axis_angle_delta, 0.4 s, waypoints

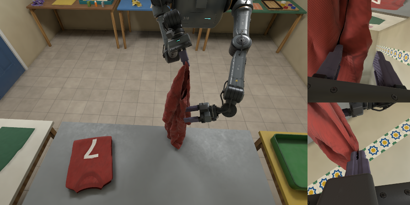R 562 -101 1457, 66 35 -67, -2 90 44, 2. L 656 -72 1201, -5 -94 -35, 100 -6 0, 58. Base. Camera 1201 -210 1937, -64 -4 -76, -6 100 0

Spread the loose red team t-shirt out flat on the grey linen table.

right position: 0.1 1.6 0.0; rotation: 0.13 -0.98 0.12 0.1; gripper: 0.3
left position: -0.2 -0.4 0.0; rotation: 0.86 -0.11 -0.49 3.1
base: 0.0 0.0 0.0
